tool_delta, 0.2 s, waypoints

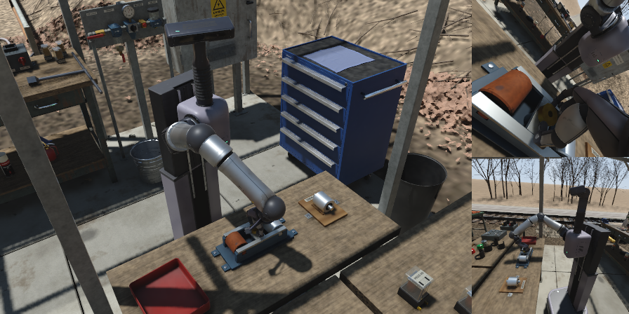R 22 943 874, 0 100 0, -43 0 90, 19, tips 14 17 91, 14 60 92, 5 37 53, -9 36 47. Base. Camera 1870, -3 59 81, 100 4 0

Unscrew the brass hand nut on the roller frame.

R500500500500500488485t499508497i501490496m500500500r500500500 B500500500
